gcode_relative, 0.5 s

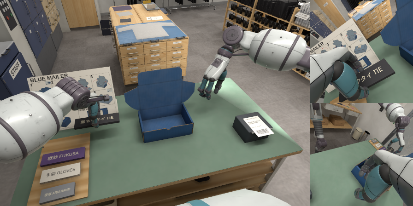R 736 -141 998, 0 0 -100, -42 91 0, 40, tips 22 28 153, 30 88 155, 6 88 154. L 734 393 962, 0 0 -100, -100 0 0, 50, tips 22 -23 153, 30 -93 155, 6 -94 155. Base. Camera 89 253 1535, 76 -14 -64, -21 -98 -3

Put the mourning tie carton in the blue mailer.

T1 G91 G1 X0.0 Y0.0 Z0.0 A0.0 B0.0 C0.0 S39.7
T2 G91 G1 X-2.1 Y-118.6 Z0.2 A0.0 B0.0 C0.0 S34.6
